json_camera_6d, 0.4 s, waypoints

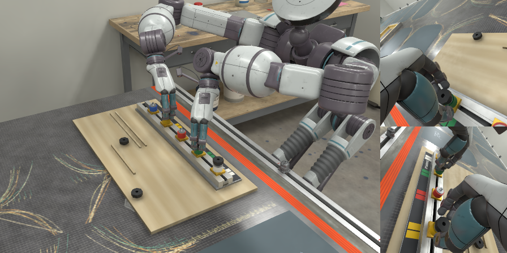R -85 -55 1468, -2 87 49, 25 48 -84, 37, tips 21 29 153, 33 87 155, 9 87 155. L 29 45 1311, -2 87 50, 8 -50 86, 37, tips 21 -30 153, 34 -86 155, 9 -87 154. Base. Camera 806, 1 -86 -52
{"right": {"position": [-0.085, -0.055, 1.468], "rotation": [0.967, -0.110, 0.229, 0.253, 0.476, -0.842], "gripper": 0.037, "thumb": [0.021, 0.029, 0.153], "index": [0.033, 0.087, 0.155], "middle": [0.009, 0.087, 0.155]}, "left": {"position": [0.029, 0.045, 1.311], "rotation": [-0.997, -0.051, 0.058, 0.076, -0.498, 0.864], "gripper": 0.037, "thumb": [0.021, -0.030, 0.153], "index": [0.034, -0.086, 0.155], "middle": [0.009, -0.087, 0.154]}, "base": [0.000, 0.000, 0.000]}

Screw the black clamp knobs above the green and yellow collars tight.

{"right": {"position": [-0.086, -0.055, 1.468], "rotation": [0.653, -0.387, 0.651, 0.757, 0.313, -0.573], "gripper": 0.025, "thumb": [0.021, 0.034, 0.153], "index": [0.033, 0.079, 0.155], "middle": [0.009, 0.082, 0.155]}, "left": {"position": [0.028, 0.044, 1.309], "rotation": [-0.832, 0.284, -0.477, -0.555, -0.403, 0.728], "gripper": 0.026, "thumb": [0.021, -0.035, 0.153], "index": [0.034, -0.081, 0.155], "middle": [0.009, -0.082, 0.154]}, "base": [0.000, 0.000, 0.000]}
